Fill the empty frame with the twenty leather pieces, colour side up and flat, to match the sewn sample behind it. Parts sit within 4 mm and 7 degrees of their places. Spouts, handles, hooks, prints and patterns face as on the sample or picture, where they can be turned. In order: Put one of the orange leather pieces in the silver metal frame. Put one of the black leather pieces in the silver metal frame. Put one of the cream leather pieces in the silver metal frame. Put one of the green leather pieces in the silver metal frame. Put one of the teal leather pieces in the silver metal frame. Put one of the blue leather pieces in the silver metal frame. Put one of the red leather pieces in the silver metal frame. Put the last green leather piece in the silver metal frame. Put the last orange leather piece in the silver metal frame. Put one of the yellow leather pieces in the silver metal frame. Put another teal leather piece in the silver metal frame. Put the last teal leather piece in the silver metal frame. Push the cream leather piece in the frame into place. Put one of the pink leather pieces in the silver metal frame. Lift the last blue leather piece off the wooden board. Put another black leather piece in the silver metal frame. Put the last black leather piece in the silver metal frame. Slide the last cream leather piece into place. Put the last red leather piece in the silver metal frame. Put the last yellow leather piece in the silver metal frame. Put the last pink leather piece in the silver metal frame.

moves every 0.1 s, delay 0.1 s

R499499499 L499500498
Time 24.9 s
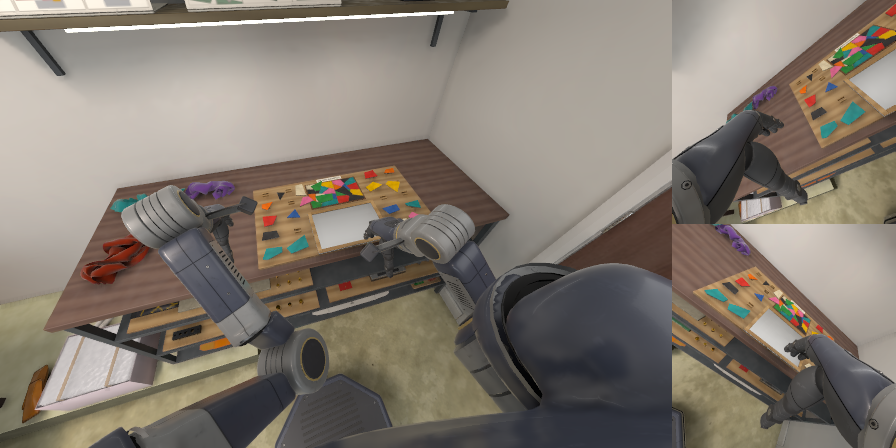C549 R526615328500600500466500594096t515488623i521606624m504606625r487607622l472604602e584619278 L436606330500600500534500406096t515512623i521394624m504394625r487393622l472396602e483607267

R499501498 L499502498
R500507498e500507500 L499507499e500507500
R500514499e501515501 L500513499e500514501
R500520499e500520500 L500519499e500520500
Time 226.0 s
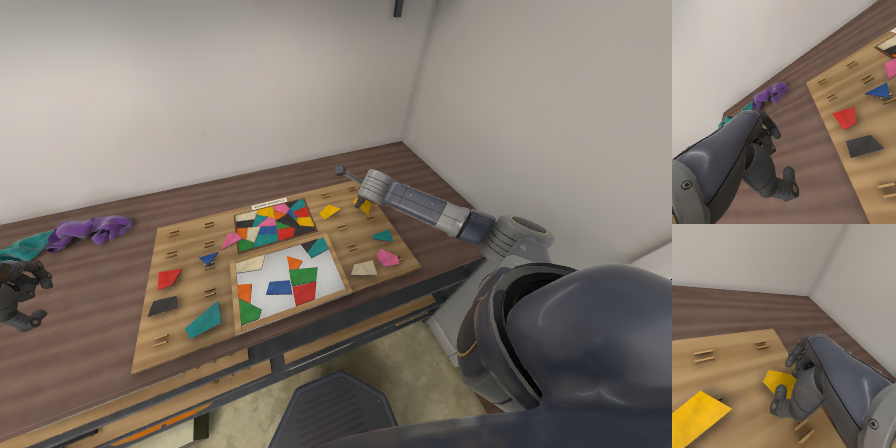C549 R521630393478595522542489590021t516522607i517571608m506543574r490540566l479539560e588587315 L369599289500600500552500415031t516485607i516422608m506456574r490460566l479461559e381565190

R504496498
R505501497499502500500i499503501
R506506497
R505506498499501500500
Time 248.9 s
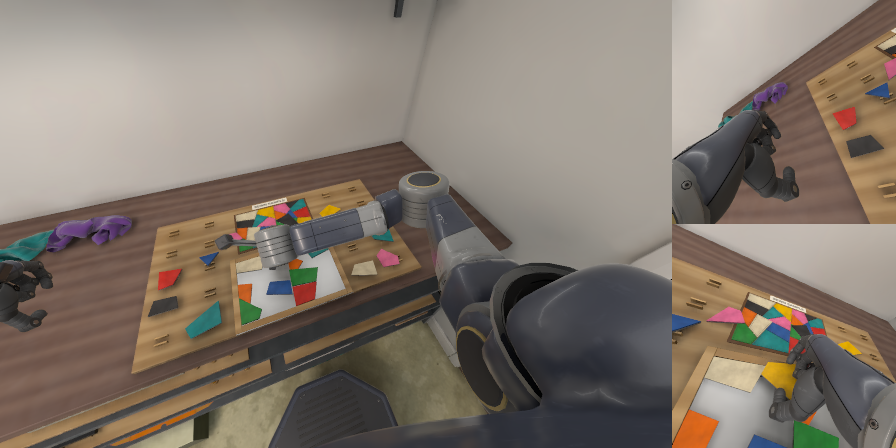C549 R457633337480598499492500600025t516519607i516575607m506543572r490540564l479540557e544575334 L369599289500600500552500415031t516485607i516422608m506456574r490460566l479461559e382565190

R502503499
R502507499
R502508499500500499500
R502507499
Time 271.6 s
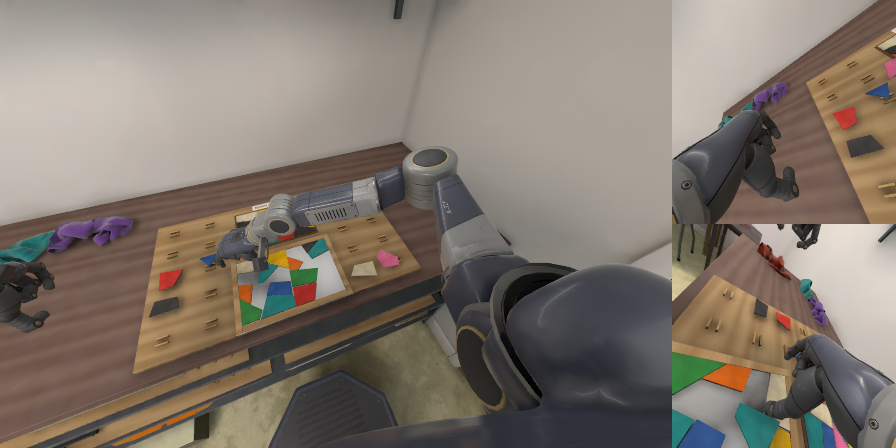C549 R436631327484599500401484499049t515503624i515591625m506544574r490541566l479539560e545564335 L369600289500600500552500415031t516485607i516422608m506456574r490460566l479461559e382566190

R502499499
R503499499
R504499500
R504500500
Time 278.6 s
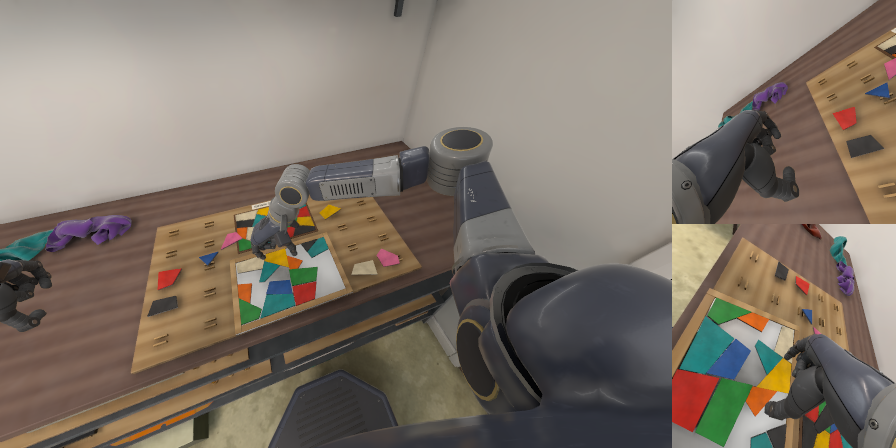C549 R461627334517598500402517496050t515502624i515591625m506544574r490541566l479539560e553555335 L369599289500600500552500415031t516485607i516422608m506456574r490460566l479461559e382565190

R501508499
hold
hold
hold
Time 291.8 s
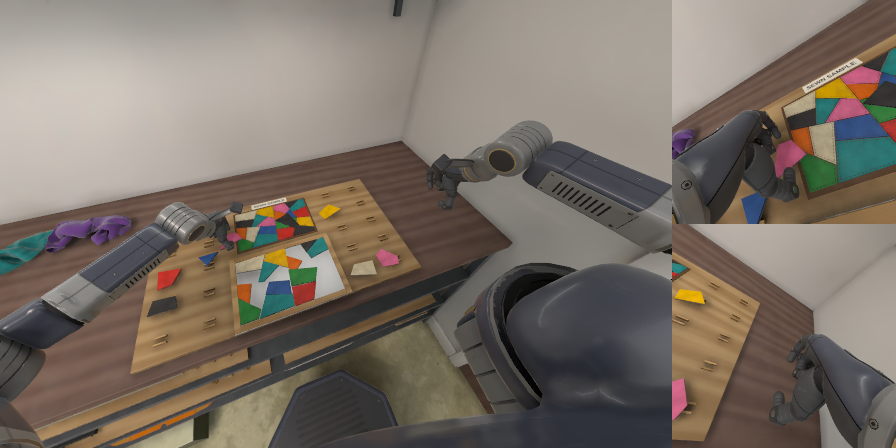C549 R565599361500600500485500599032t515514609i516579609m506544574r490540566l478539560e619548273 L418637355512599505544499410032t516485608i516421609m506456574r490460566l479461559e386583258

L500505500
hold
L500502499
R499499500
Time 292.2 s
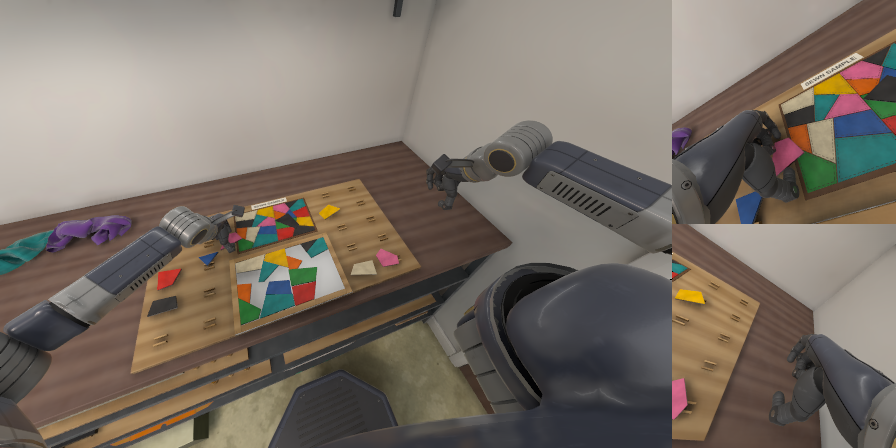C549 R565599361500600500486500599032t515514609i516579609m506544574r490540566l478539560e619548274 L418639355512599505544499410032t516486608i516421609m506456574r490460566l479461559e386584259

hold
hold
hold
L500501499t501496499i501504499
Lt501495498i501505498
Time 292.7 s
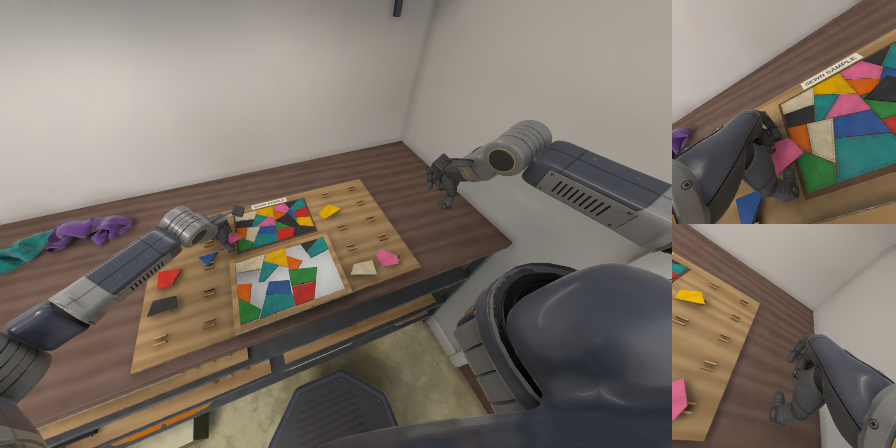C549 R565599361500600500486500599032t515514609i516579609m506544574r490540566l478539560e619548274 L418639355512599505544499410031t516485608i516421609m506456574r490460566l479461559e386584259

hold
Lt500496499i500505499
Lt500499500i500501500m500500499r500500499
Ll500500499
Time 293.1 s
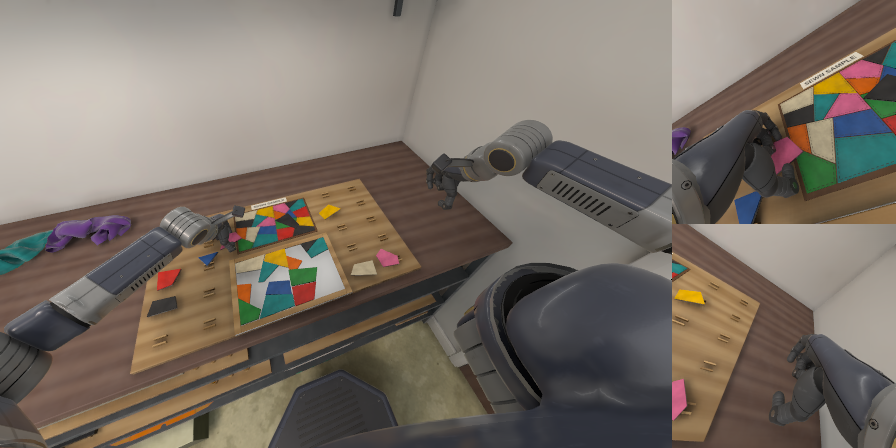C549 R565599361500600499485500599032t515514609i516579609m506544574r490540566l478539560e619548274 L419639355512599505544499410024t516480606i517427607m506456574r490460566l479461559e386584258

Lm500500498r500500498
L500500499i500501500
Ll501500499
Lt500497500i500503500m500500502r500500502l501500501
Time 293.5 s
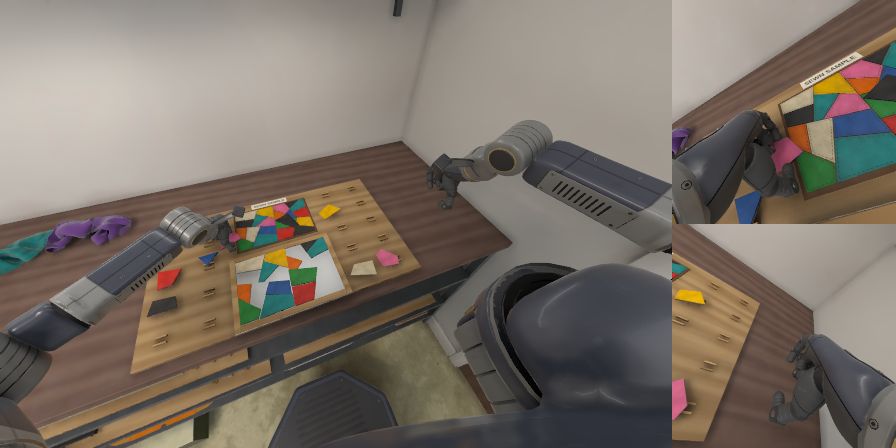C549 R565599361500600500485500599032t515514609i516579609m506544574r490540566l478539560e619548274 L419640355512599505544499410024t516480606i517427607m506456572r490460564l478461558e386584258

Lt501496500i500500501
Lt500500499
Lt500501500i500501500m500500499r500500499
L499497499m500500498l500500499
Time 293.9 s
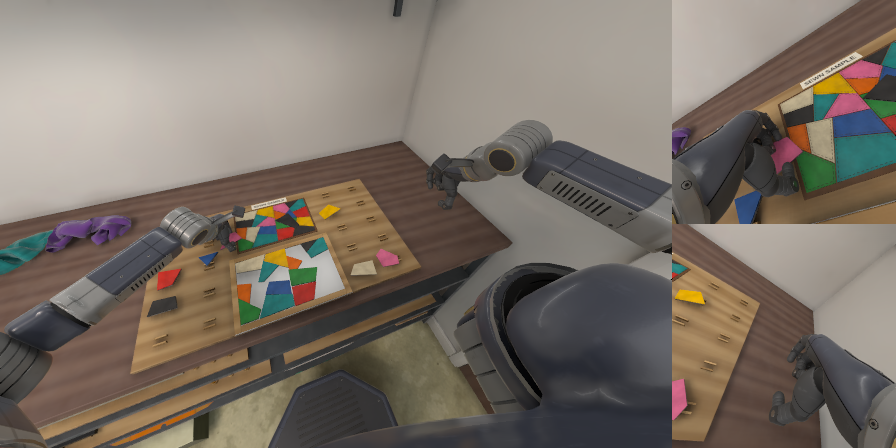C549 R565599361500600500485500599032t515514609i516579609m506544574r490540566l478539560e619548274 L419639355512599505544499410023t517480606i517427608m506456574r490460566l479461559e386584258

L499494499r500500498
L500492499t500499500l500500499
L500490499i500502500m500500499
L500489499l500500499e498491503
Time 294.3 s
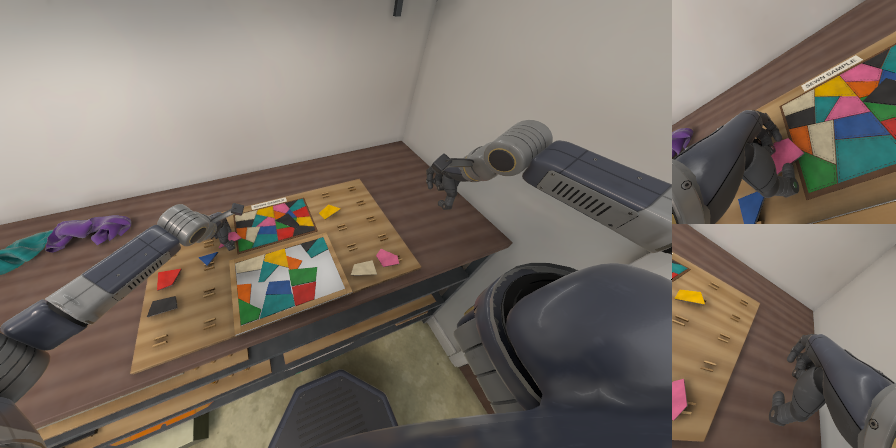C549 R565599361500600499486500599032t515514609i516579609m506544574r490540566l478539560e619548274 L419636355513599505544499410023t517480607i517428608m506456572r490460564l479461558e386583259

L499489499t500499499
L500490499
L499491499
L500495499t500499500
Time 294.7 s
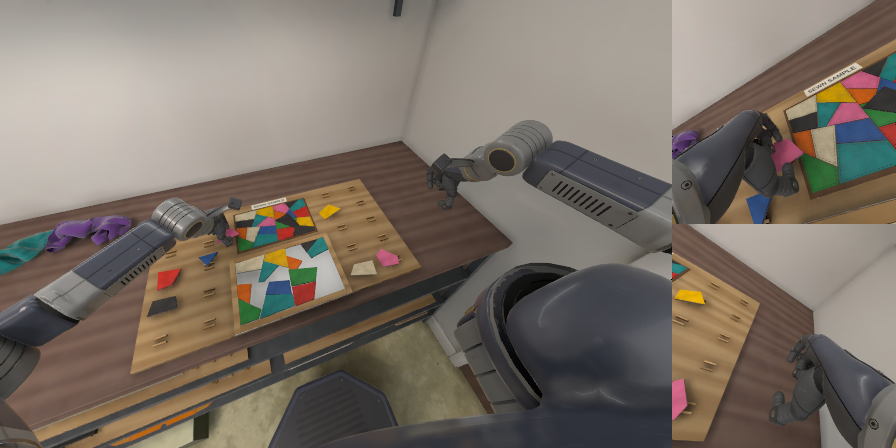C549 R565599361500600499485500599032t515514609i516579609m506544574r490540566l478539560e619548273 L419633355512599505544499410023t517480606i517428608m506456572r490460564l479461558e385580259

hold
hold
hold
L504491495500503500500
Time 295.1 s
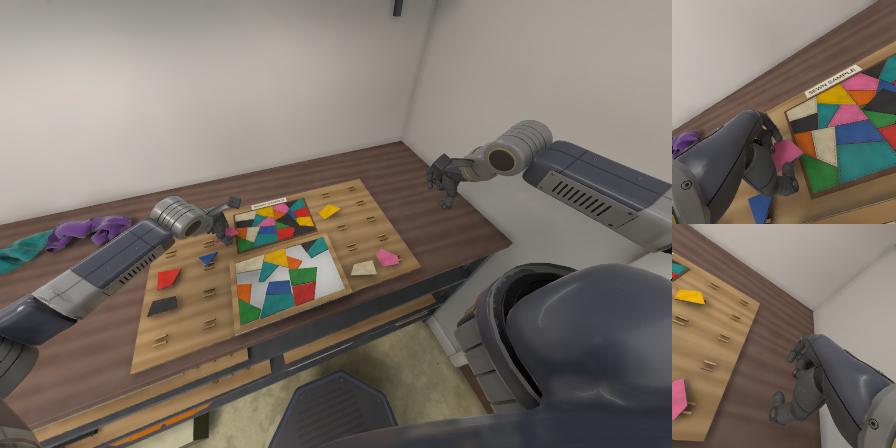C549 R565599361500600499485500599032t515514609i516579609m506544574r490540566l478539560e619548274 L419632355512599505544499410022t517479607i517428608m506456572r490460564l479461557e385580259

L511483491500506500500
L523481482500510500500
L535485473500513500500e495495494
L544492467500515499500e496498494
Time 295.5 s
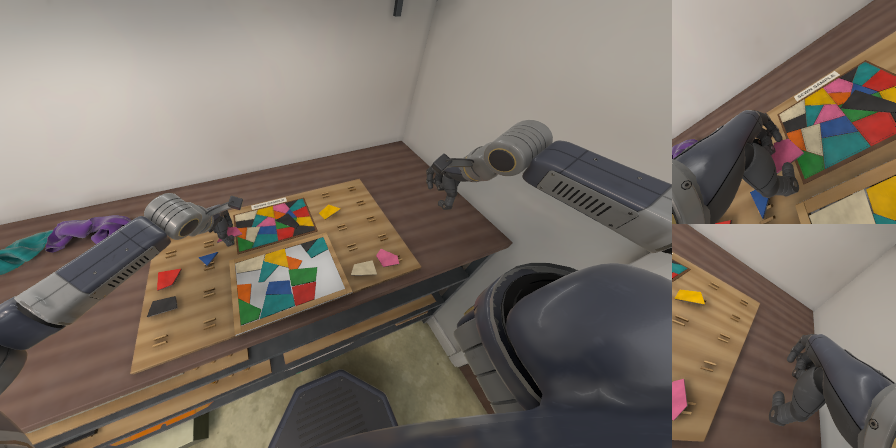C549 R565599361500600499485500599032t515514609i516579609m506544574r490540566l478539560e619548273 L426626349513599503534499406022t517479607i517428608m506456572r490460564l479461557e383578258

L549498464500516499500e499503496
L550503463500516499500e501506498
L549508464500516499500e503508501
L544512469500515499500e504511502
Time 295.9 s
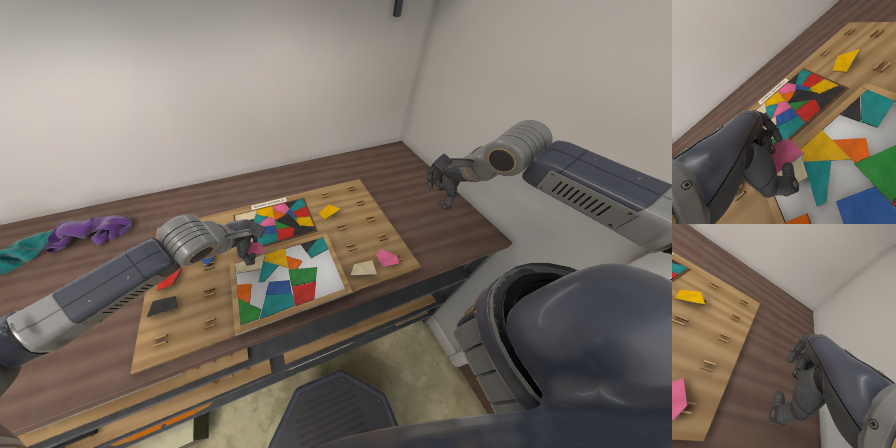C549 R565599361500600499485500599032t515514609i516579609m506544574r490540566l478539560e619548274 L448626334514599501510499401022t517479607i517428608m506456572r490460564l479461557e383579256

L536515474500513499500e506513502
L524516481500509499500e504511499
L514516489500506499500e502508498
L505510495500504499500
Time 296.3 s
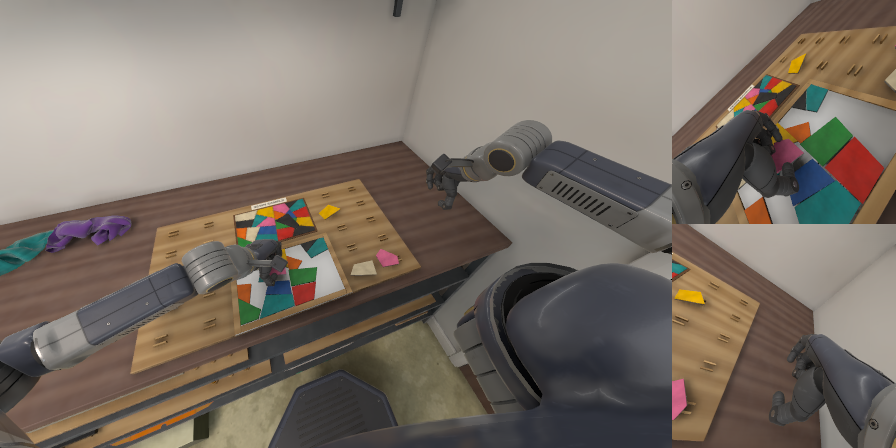C549 R565599361500600499486500599032t515514609i516579609m506544574r490540566l478539560e619548274 L462633324515599498492499400022t517479607i517428608m506456572r490460564l479461557e385585256

hold
hold
L499499499
hold
L500502500501499498500
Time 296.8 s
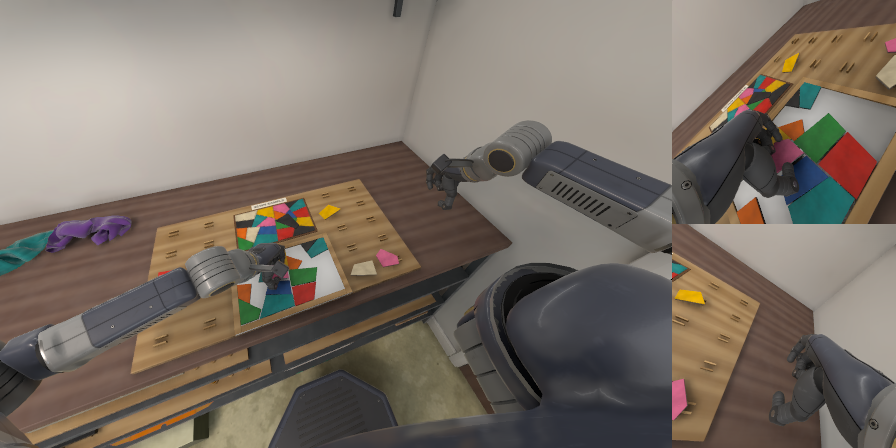C549 R565599361500600499485500599032t515514609i516579609m506544574r490540566l478539560e619548274 L462634324516599498491499400022t517479607i517428608m506456572r490460564l479461557e385585256

L499504500501499496500
L499504500
L500504499
hold
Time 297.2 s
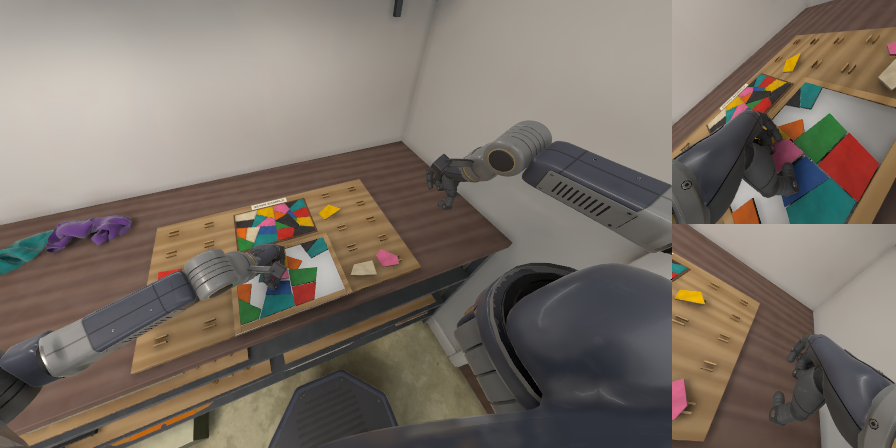C549 R565599361500600500485500599032t515514609i516579609m506544574r490540566l478539560e619548274 L462636325519598499492500400022t517479607i517428608m506456572r490460564l479461557e385587254

hold
L499500499i500501500
Lt500501500i500499500
Lt500503500i500498500
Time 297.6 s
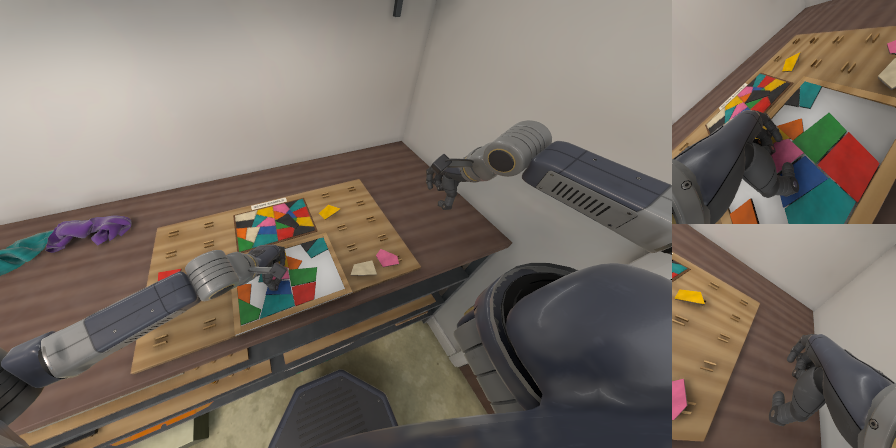C549 R565599361500600499485500599032t515514609i516579609m506544574r490540566l478539560e619548274 L462636325519598499492500400022t517479607i516428608m506456572r490460564l479461557e385587254

Lt498504500i499496499
Lt499505501i499494500m500500501r500500501l500500501
Lm500500502
Lr500500502l500500502
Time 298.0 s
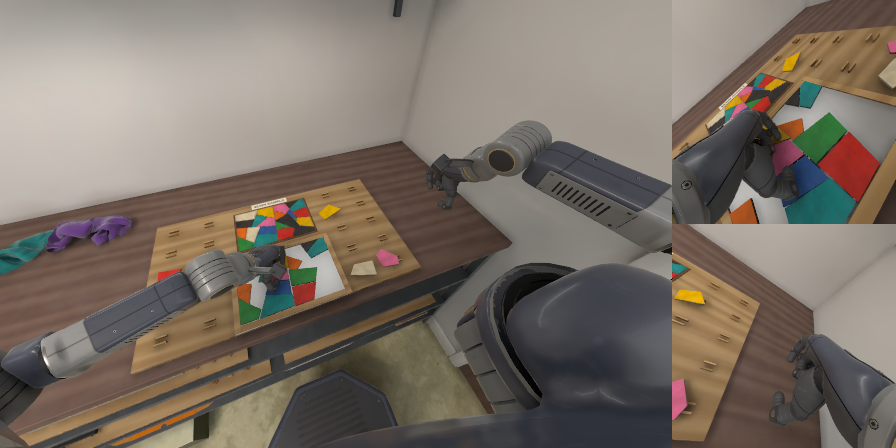C549 R565599361500600499485500599032t515514609i516579609m506544574r490540566l478539560e619548274 L462636325519598499492500400031t516485607i516422608m506456573r490460565l479461558e385587253

L500499499
L500495499m500500501
L499491499500499500500t499503504i499496506
L497485499498491500500t499507512i499489517
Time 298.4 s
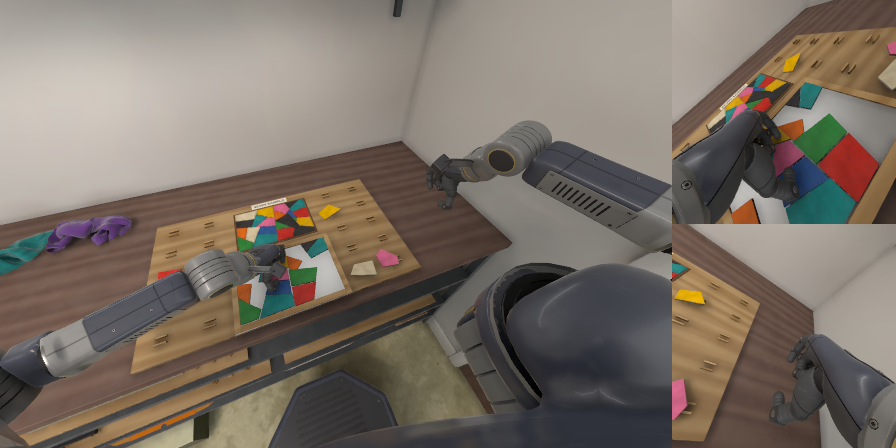C549 R565599361500600499485500599032t515514609i516579609m506544574r490540566l478539560e619548274 L462635325519598499492500400033t516486609i515420610m506456574r490460566l478461560e385587254

L493480500496482500500t500511516i500492515e504495513
L485478503495475501500t500507511e505493516
L478479505495471501500t501503504i500499501e506493516
L471483507494467501500t502500501e506494515
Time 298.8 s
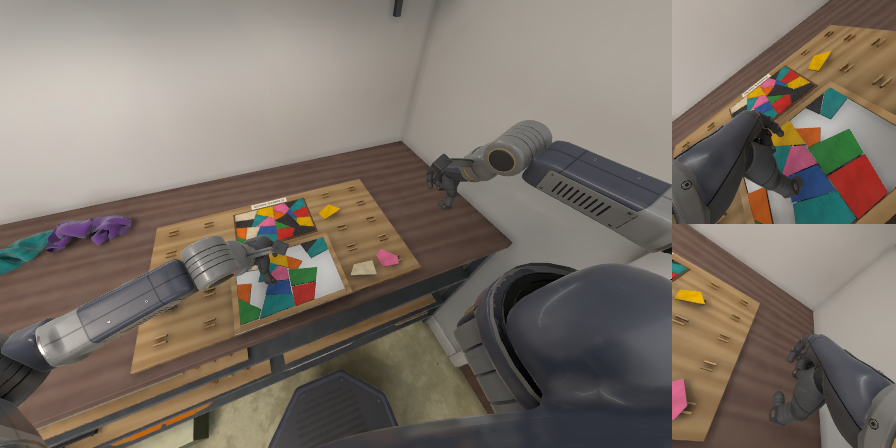C549 R565599361500600500485500599032t515514609i516579609m506544574r490540566l478539560e619548274 L458627326519598499521494402047t515496624i515411625m506456574r490460566l478461560e386585258

L465487508493465501500t501502500i500498500e507493515
L463491509493464502500t499502500e507493515
L462494509493464502500e508494515
L462499509493464502500e508497513
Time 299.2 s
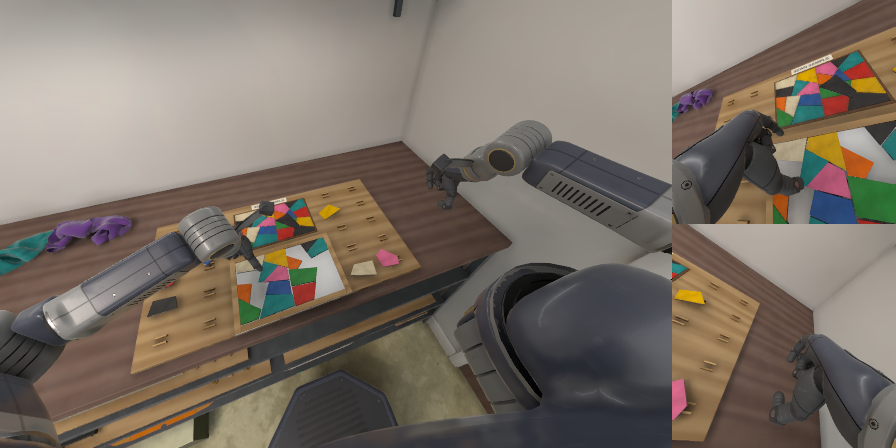C549 R565599361500600500486500599032t515514609i516579609m506544574r490540566l478539560e619548274 L443622329518598499568486428050t516497624i515409625m506456574r490460566l478461560e389582264

L463503509494465501500e508497512
L468508508495468501500e504489511
L473511506495472501500e502479512
L482511503496479501500e504485511
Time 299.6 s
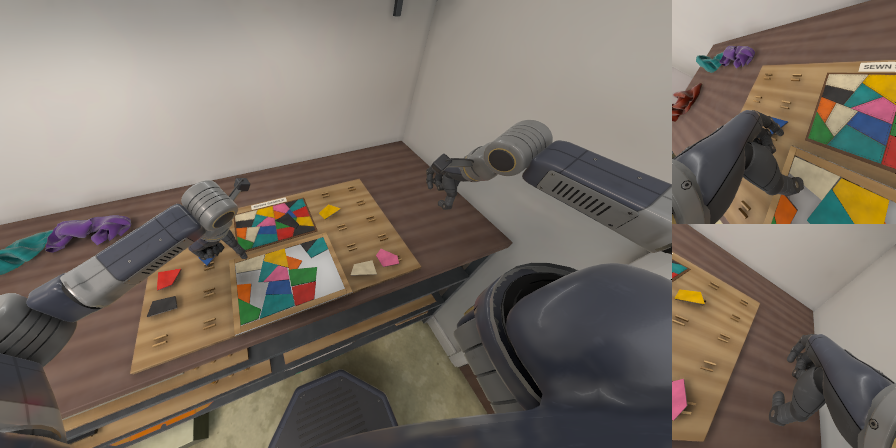C549 R565599361500600500485500599032t515514609i516579609m506544574r490540566l478539560e619548274 L427625334518598499596483477050t515498624i515409625m506456574r490460566l478461560e391577270

L491510501498486501500e505492509
L497507499499493501500e503497505
hold
hold
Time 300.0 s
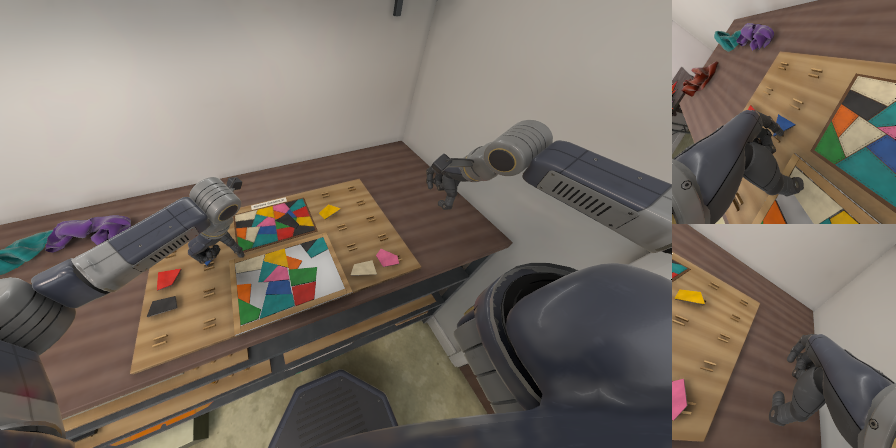C549 R565599361500600500485500599032t515514609i516579609m506544574r490540566l478539560e619548273 L424627334517599499598483490050t515498624i515409625m506456574r490460566l478461560e392575272

L500499499500500500500
hold
L499501500
L499505501
L499510501
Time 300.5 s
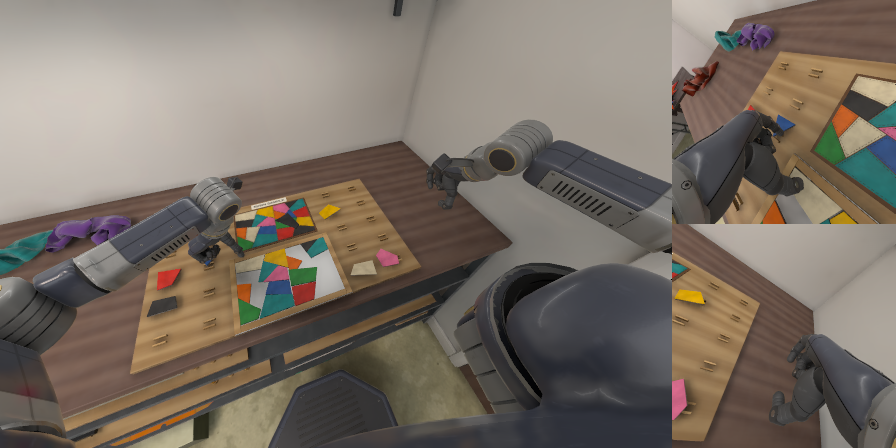C549 R565599361500600499486500599032t515514609i516579609m506544574r490540566l478539560e619547274 L424628335517599498598483491050t515498624i515409625m506456574r490460566l478461560e393575273

L500510500
L500508500
L500504499
L499501499
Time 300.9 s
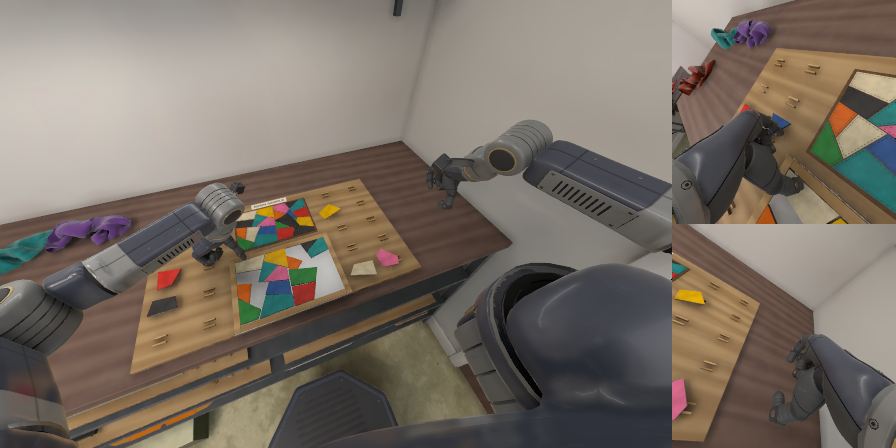C549 R565599361500600499486500599032t515514609i516579609m506544574r490540566l478539560e619547273 L424632335517599498598483490050t515498624i515409625m506456574r490460566l478461560e393577273

hold
L497500499
L495499499
L493499499
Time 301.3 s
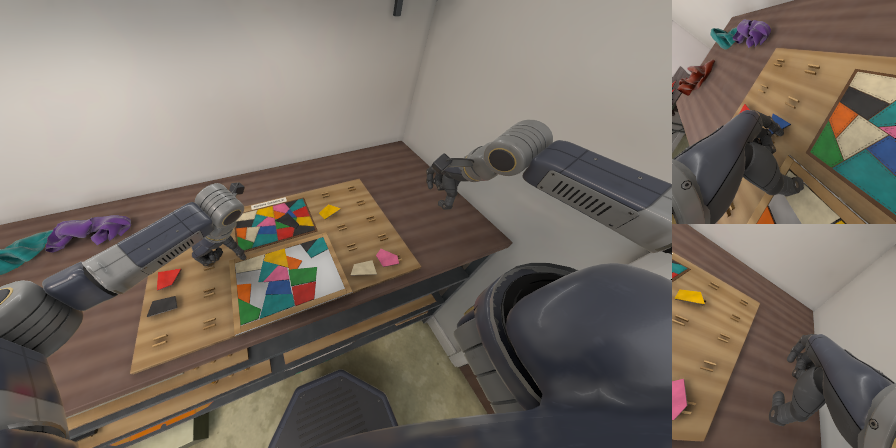C549 R565599361500600499485500599032t515514609i516579609m506544574r490540566l478539560e619547273 L423632335517599498598483490050t515498624i515409625m506456574r490460566l478461560e393577272

L492499499
L492500499
L492500499
L493500498
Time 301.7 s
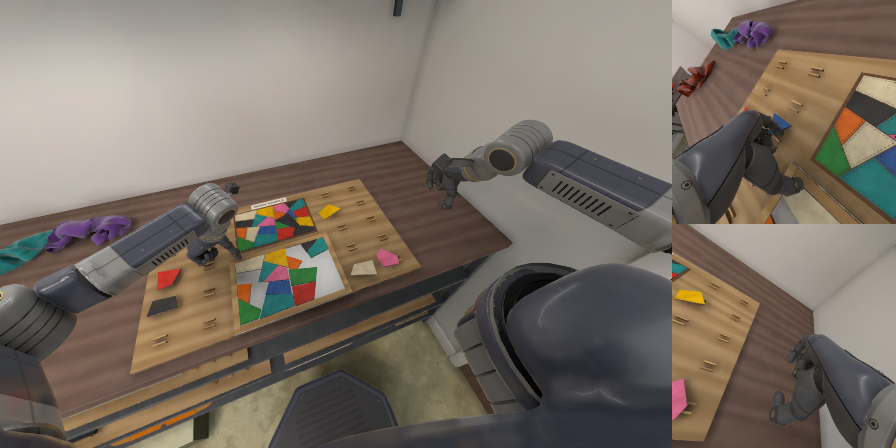C549 R565599361500600499485500599032t515514609i516579609m506544574r490540566l478539560e619547273 L420632335517599498598483491050t515498624i515409625m506456574r490460566l478461560e392577271

L495499498
L498498499
L500495499e499494501
L500490498
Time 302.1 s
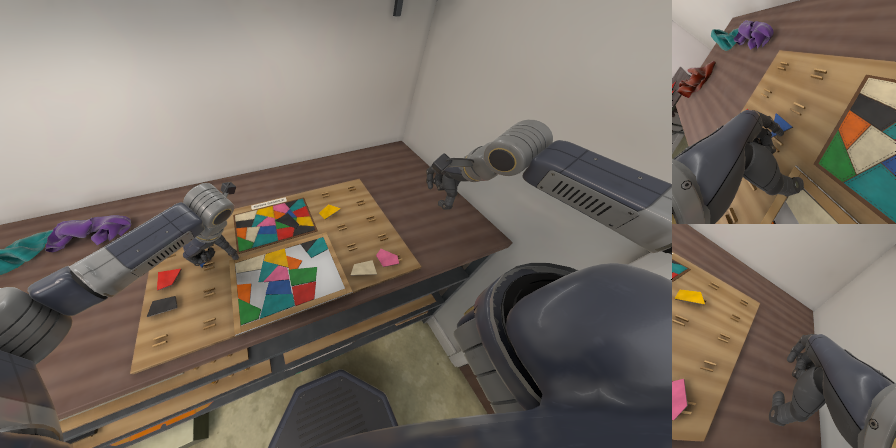C549 R565599361500600499486500599032t515514609i516579609m506544574r490540566l478539560e619548273 L419631335517599498598483490050t515498624i515409625m506456574r490460566l478461560e391576270

L499479490e493487496
L498472482e488479492
L498480485e491482494
Le497491499
